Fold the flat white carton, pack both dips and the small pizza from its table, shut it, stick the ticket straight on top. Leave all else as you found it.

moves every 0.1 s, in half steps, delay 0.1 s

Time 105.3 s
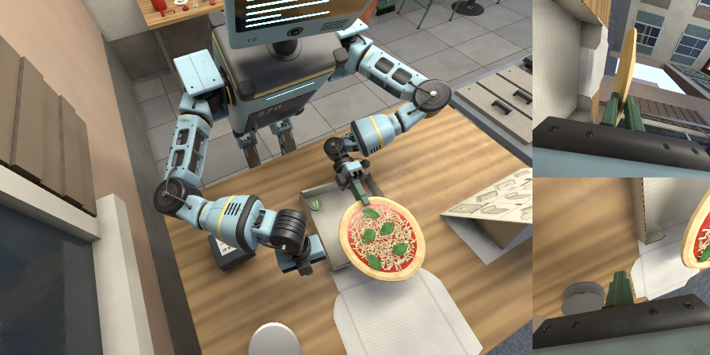C559 R521678279527594479594480527000e437643318 L570676326529506405502400494013e619635395

hold
hold
hold
L484510537e501530504
L466520572e504572517
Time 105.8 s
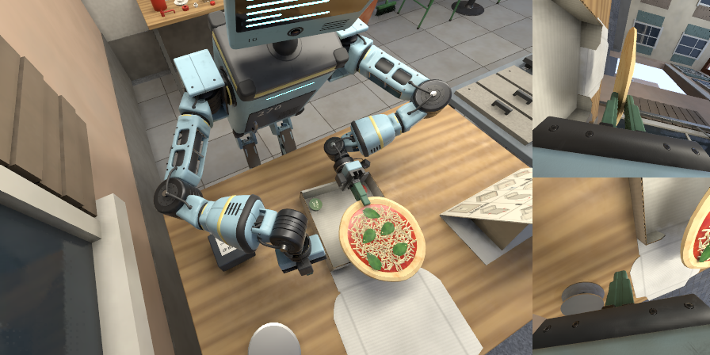C559 R522678279527594479594480527000e438643318 L570676326530506405502400494013e620637396

L457524587e502598527
L462520580497502500500e498596535
L477514550e498562525
hold
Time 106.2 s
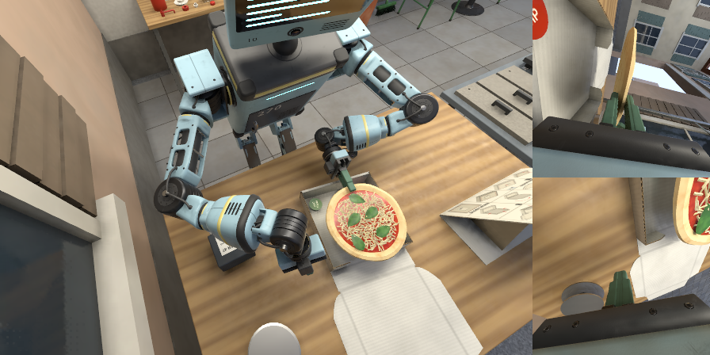C559 R522678279527594479594480527000e438643318 L561681344529507404502400493013e619655402

L500500500
hold
hold
L500498500
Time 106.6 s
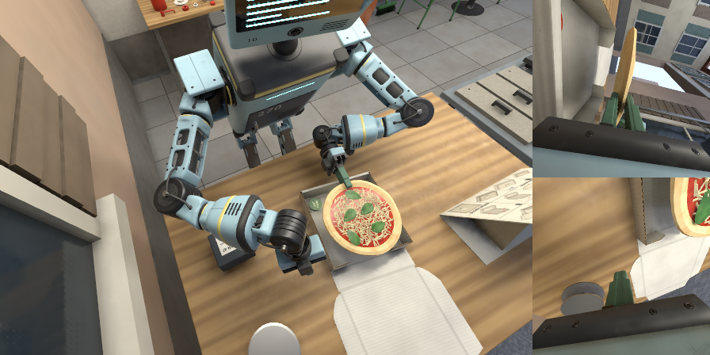C559 R522678279527594479594480527000e438643318 L561681345529506404502400494013e619655402

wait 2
L495512488513500503500
L492524478525500508500
L497528474526500510500
L504526476524500507500
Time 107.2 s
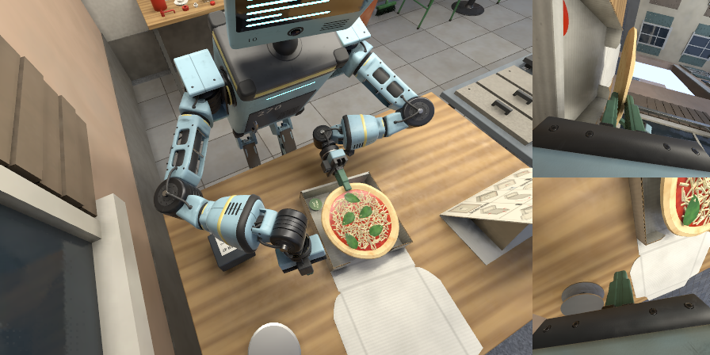C559 R522678279527594479594480527000e438643318 L560685341528520406506402481013e619655402

L508520478519500505500
L506514479517500504510
L504504486510500502506
L502494496503500500515
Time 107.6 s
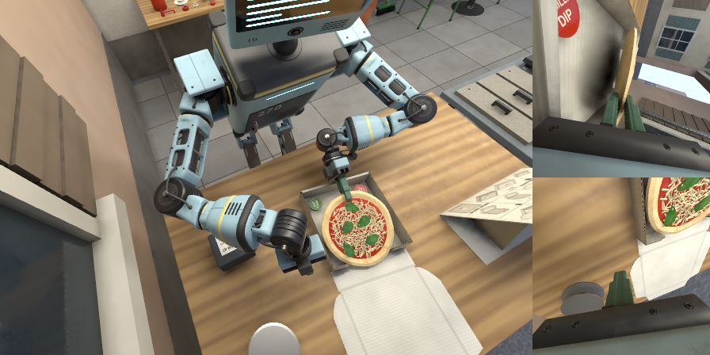C559 R522678279527594479594480527000e438643318 L561689337527535410510406467019e621653402

L500494500501500502500
L500496500507500502513
L498506501518500506500e502484496
L497514503529500510511
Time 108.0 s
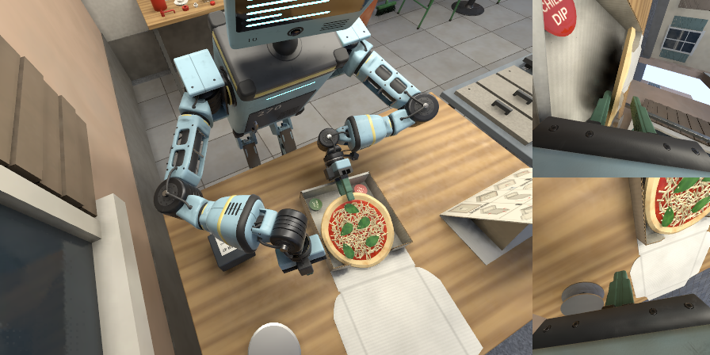C559 R522678279527594479594480527000e438643318 L562688336527539412511408462039e621651402

L498520504535500510500
L499526506536500509511
L498528507536500509500
L498528507536500512509
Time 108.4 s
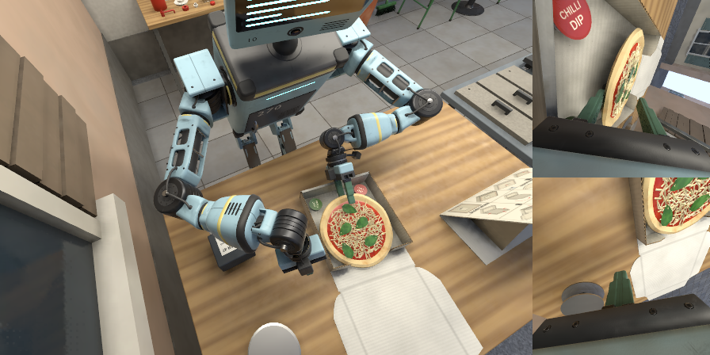C559 R522678279527594479594480527000e438643318 L561693337523562425518422440061e622648401

L498528504536500512500
L500530503535500510509e499486493
L500530500537500511500
R507502499 L500530500539500512504
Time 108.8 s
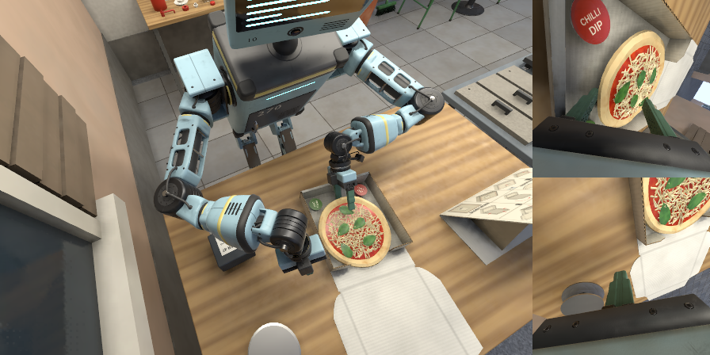C559 R522678279526594479594480527000e438643318 L561700338517581444524442422080e622646400

R545512502 L500526500536500512500
R583524504 L500524503533500509500
R605532504 L500514503525500508500
R605532504 L498498507515500506500
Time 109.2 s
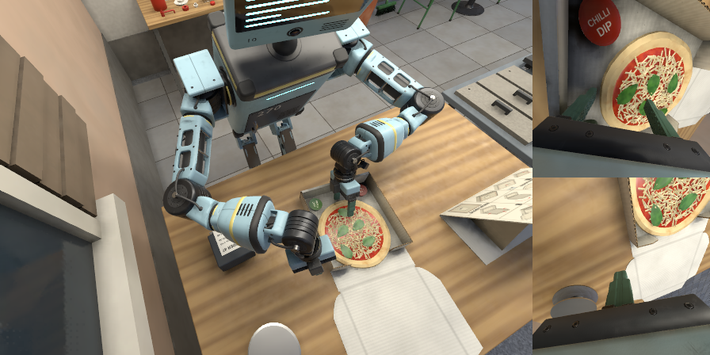C559 R533682280527594479594480527000e452645318 L561705338510594467527466410084e620646398

R605530504500498500500 L496474511507500502500
R605530504e605494520 L494454515
R606530506e609490529 L496444517
R602528504499500498500e610490539 L497444515
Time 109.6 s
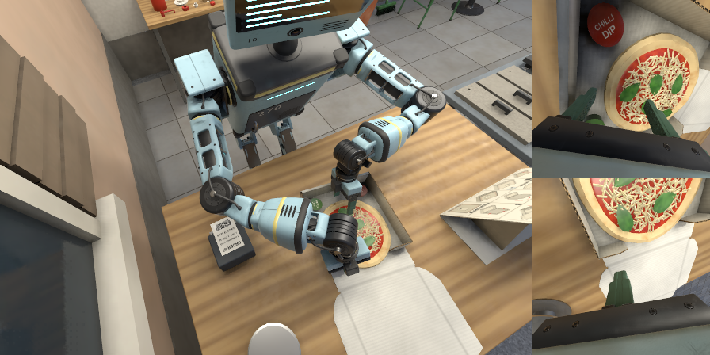C559 R556689280526594480594480528000e475644323 L560699341509596472528470409084e621642398

R583524504 L498452510
R564520502 L498464507
R554516500 L498470507
R548520502 L500472510501496502497
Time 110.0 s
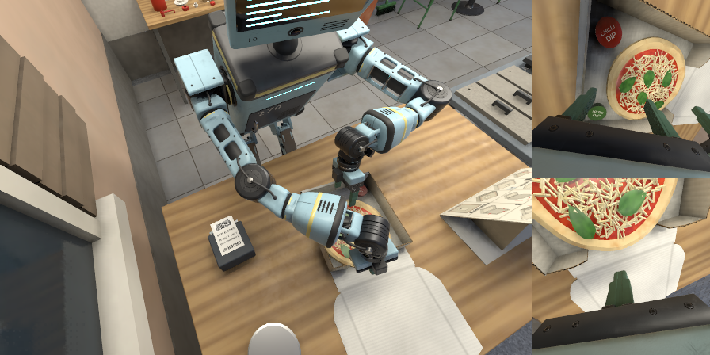C559 R573694281527594480594479528000e494641333 L559689343509595472528470409084e621637398

R528536506 L510478512498478507500
R508554506 L520486515495458512497
R497562503500500500500 L523490515494450515500e519504523
R497556505 L524490517496448517497e519502523
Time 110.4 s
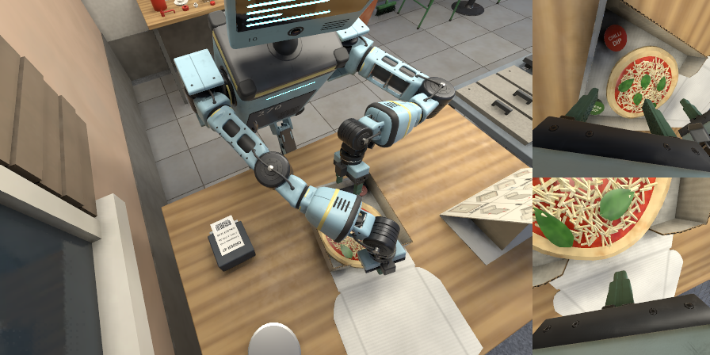C559 R578703282527594480594479528000e501644339 L562685346509595471548471418078e625637401

R497532515 L525488518494448515500
R495510522 L521490516496454514497
R493498524 L512494508496472508500
R492500522 L504498502500490503497
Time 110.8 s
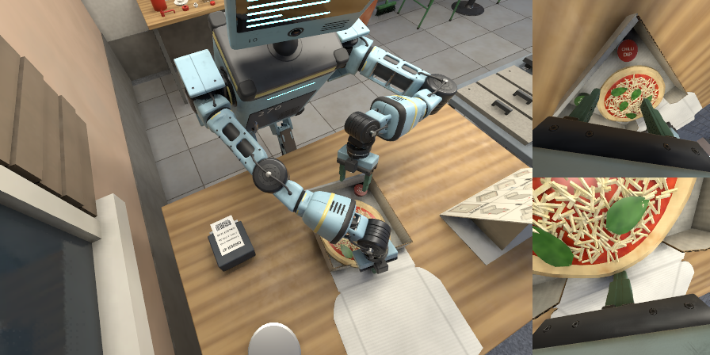C559 R577708286527594479594479528000e495649335 L567682349509595471577475441072e628638406

R494500521 L500500500500500500500
R494502518 L500500500500502500497
R496500511
L500500500500500500497
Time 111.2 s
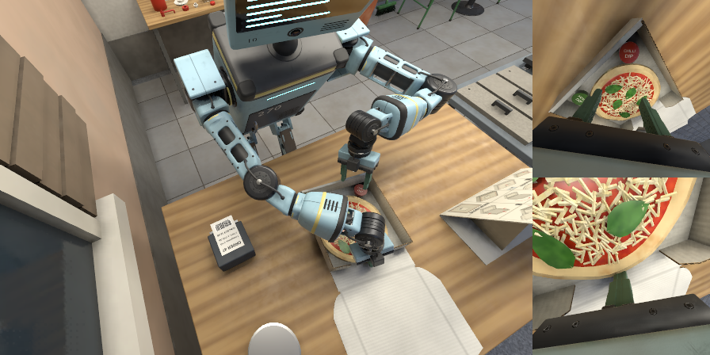C559 R576708290527594479594479528000e491651333 L567682349509595470577475442066e628638406

R500500500
L500500500500500500497
hold
L500500500500500500497
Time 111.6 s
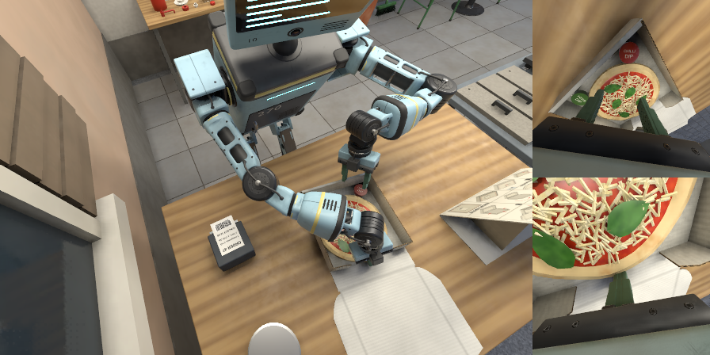C559 R576708290527594480594479528000e491651333 L567682349509595470578475442060e628638406

hold
L500502500500500500497
hold
L500500500500500500497
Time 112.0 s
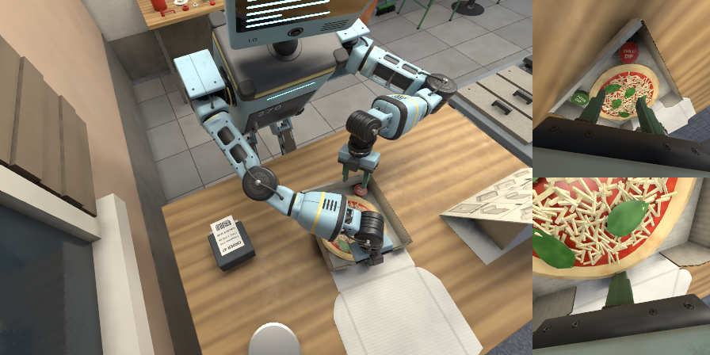C559 R576708290527594480594479528000e491651333 L567682349509595470578475442054e628639406

hold
L500500500500500500497
L500500500
L500500500500500500497
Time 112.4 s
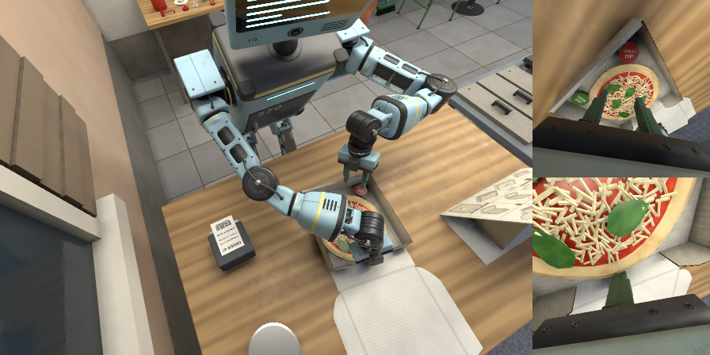C559 R576708290527594480594479528000e491651333 L567682349509595470578475442048e628639406

hold
L500500500500500500497
hold
L500500500500500500497
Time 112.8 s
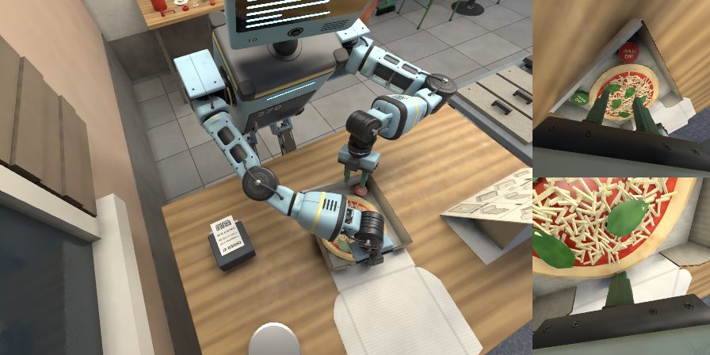C559 R576708290527594480594479528000e491651333 L567682349509595470578475442042e628639406

hold
R497498497 L500500500500500500497
R483484480
R464468460e470480476
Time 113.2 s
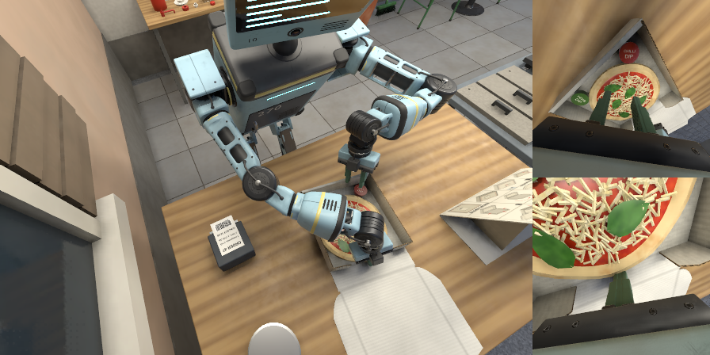C559 R575708289527594480594479528000e490651332 L567682349509595470578475442036e628639406

R435460450e440482461
R415462453e418492456
R424476477e421502467
R450492505e437508480 L500500500500500500497
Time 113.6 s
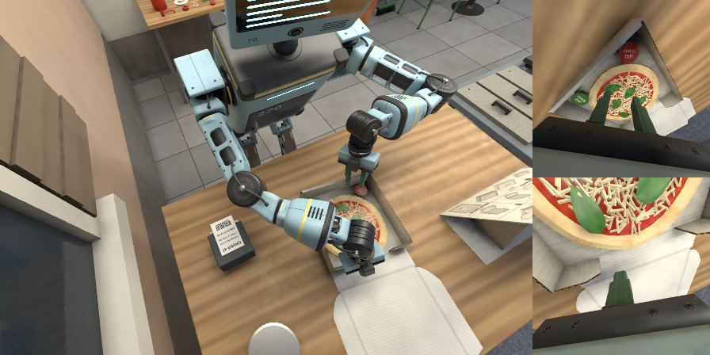C559 R561700280527594479594479528000e475649324 L567682349509595470578475442036e628638406

R475500520
R488502520
R494500521
R492502519500500500500
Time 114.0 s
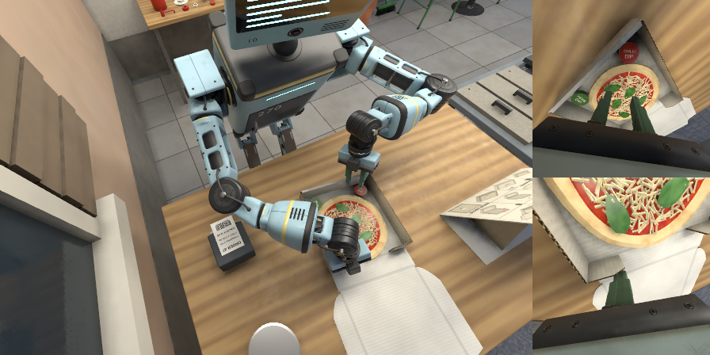C559 R555700283527594479594479528000e469650323 L567682349509595470578475442033e628639406

R497500513
hold
hold
R500500500
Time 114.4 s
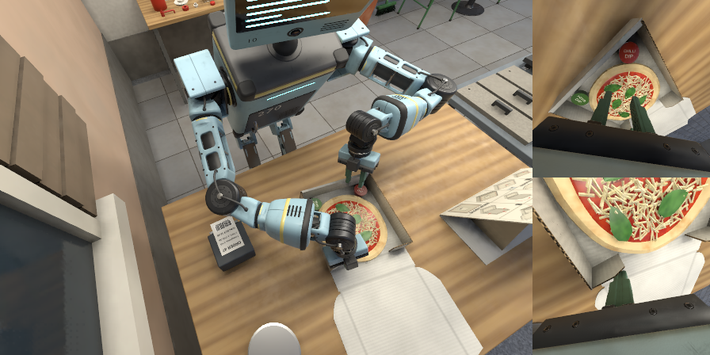C559 R555700286527594479594479528000e468651322 L567682349509595470578475442033e628639406

hold
hold
R502500493
R504498483
R506496479
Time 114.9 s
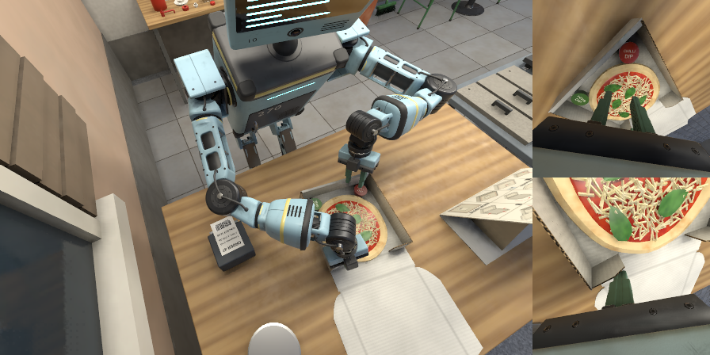C559 R555700285527594480594479528000e469651323 L567682349509595470578475442033e628639406

R505494481
R497470477
R490444475
R490452482
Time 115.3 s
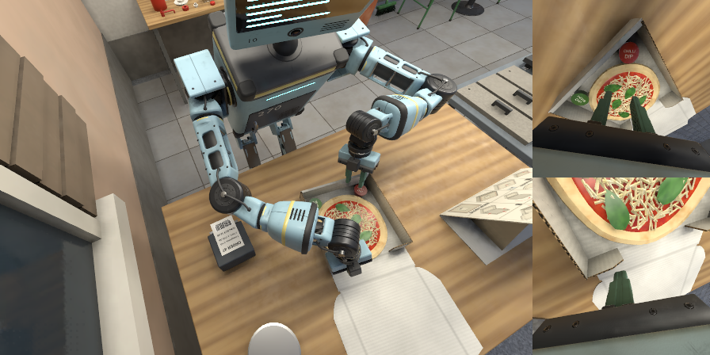C559 R555695280527594479594479528000e470647322 L567682349509595470578475442033e628639406

R495482494
hold
hold
hold
R490502488482476507500 L466504471491476508500
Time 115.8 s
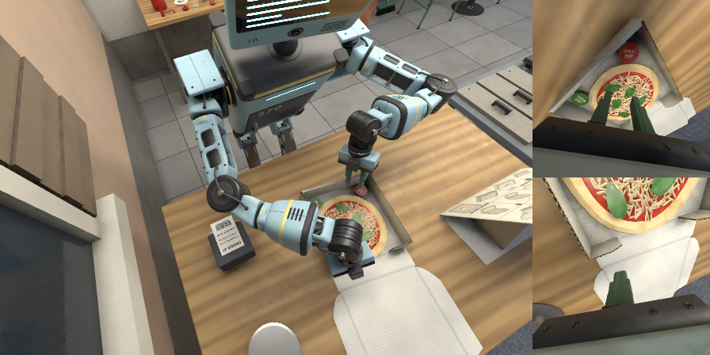C559 R554691278527594480594479528000e470646322 L567682349509595470578475442033e628639406

R481504477466454512500 L432508442481452518500
R476508471460444515500e461494491 L416510429479442522500
R476508471460444515500 L420508431479442522500
R478504474459444513500 L423506431477442522500
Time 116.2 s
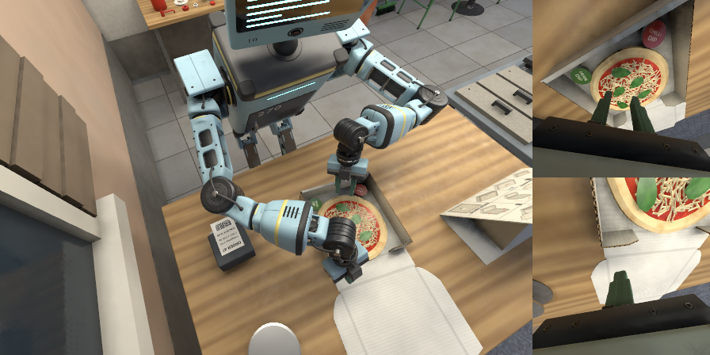C559 R550692273528590467580497560000e463645320 L553684338509592462595480474033e614645393

R480506475459444513500 L423508431477440522500e417528446
R478506474460444515500 L422508430477440522500e410524450
R478504474460444515500 L425508435478446521500e412524459
R480504475459444513500 L454504460485466513500
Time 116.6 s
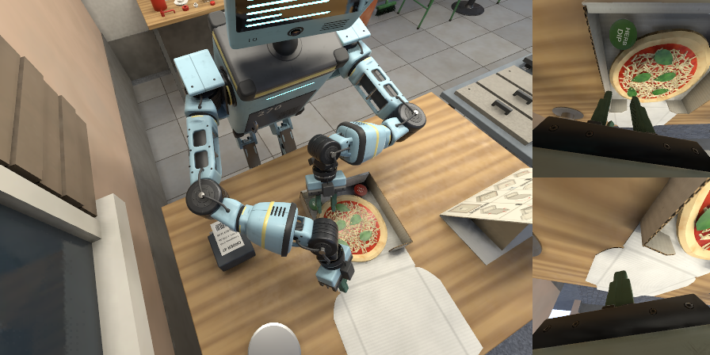C559 R546693268536581455547526584000e453645319 L537686323514587452598495519033e596651382

R481504477457444514500 L484500487
R481504477459446516500
R481504477460446515500e460492499
R481506477460444515500e459484500
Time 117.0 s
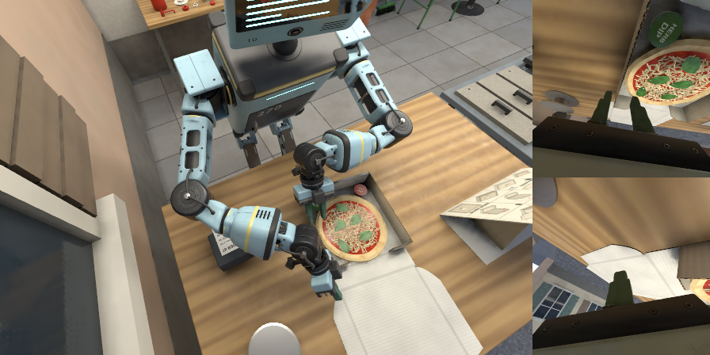C559 R542694263548571449507555583000e443645318 L533686320516585449596500529033e593651381

R479504478459444513500
R481506480459444513500
R482506481462446513500
R486504486469456513500
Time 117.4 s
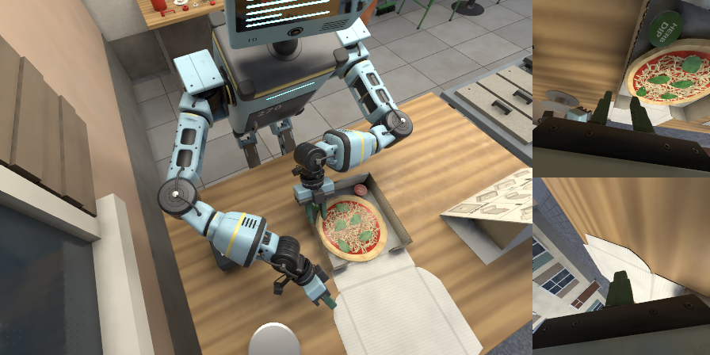C559 R537696258563562453470576558000e437641318 L533686320516585449596500529033e593651381

R488502489476468509500e495468497
R492502494481474508500e502468496
R491502492482476507500e505476496
R492502494485482504500e502486499
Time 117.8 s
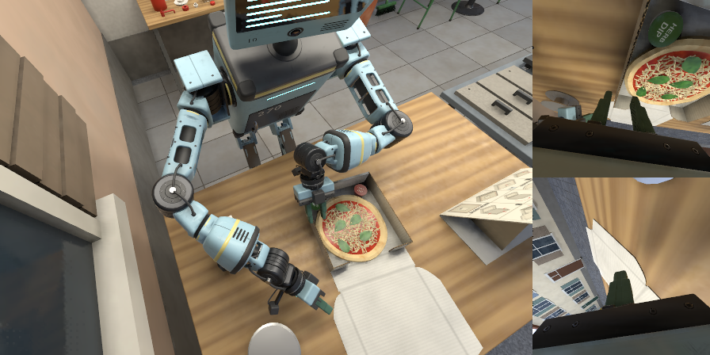C559 R535696256570558458453581535000e437635317 L533686320516585449596500529033e593651381

Re500496500
R500500500498496501500
hold
hold
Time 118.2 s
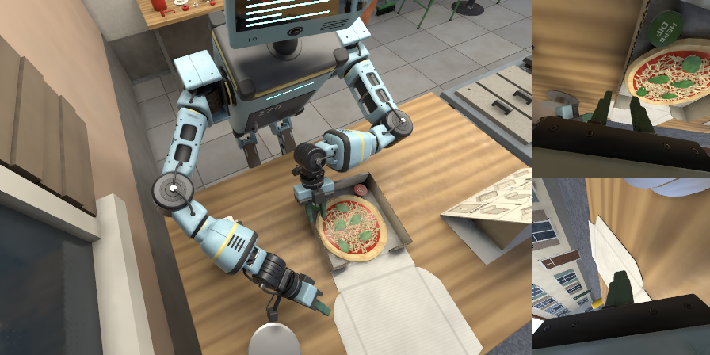C559 R534696255572557460450582528000e437635317 L533686320516585449596500529033e593651381

hold
R502524499 L499532498
R503548500 L497564500
R504560499 L497578500
